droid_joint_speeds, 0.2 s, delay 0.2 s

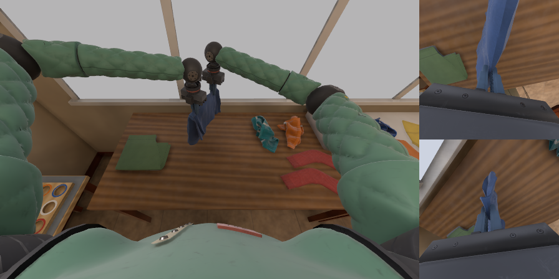R joints 75 24 -74 88 75 -98 -91, 852 -17 314, 0 1 -100, -48 -88 -1, 7. L joints 96 37 -105 114 90 -78 48, 687 73 315, 0 0 -100, -49 -87 0, 7. Torso joints 842. Base. Head 0 52. Camera 143 1 793, 61 0 -80, 0 -100 0

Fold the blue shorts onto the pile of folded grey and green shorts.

[-0.05, 0.02, 0.05, 0.12, -0.03, -0.05, 0.63, 0.96, -0.01, 0.16, 0.01, 0.00, -0.01, -0.01, -0.73, 0.96, 0.000, 0.000, 0.000, 0.00, 0.00, 0.00]
